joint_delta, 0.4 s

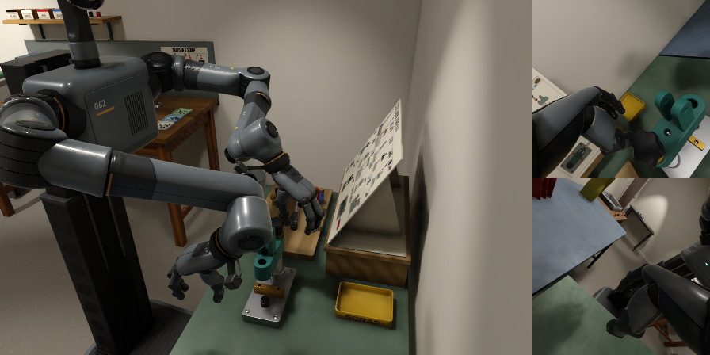R joints 86 60 -98 85 126 -102 -156, 499 -278 171, -9 11 -99, -98 -18 7, 56, tips 17 11 123, 27 83 125, 6 83 125, -13 40 67. L joints 72 41 -79 103 43 -68 76, 612 -17 195, 0 0 -100, -98 18 0, 40, tips 22 -27 122, 27 -83 124, 6 -83 125, -13 -40 67. Torso joints 708. Base. Camera 866 -736 742, -36 80 -48, 92 39 -4

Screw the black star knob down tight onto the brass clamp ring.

R500503500504500500501501t500500500i500500500m500501500r500500500 L474514510564459371657518t495518501i500500500m500500500r500500500 B500500500
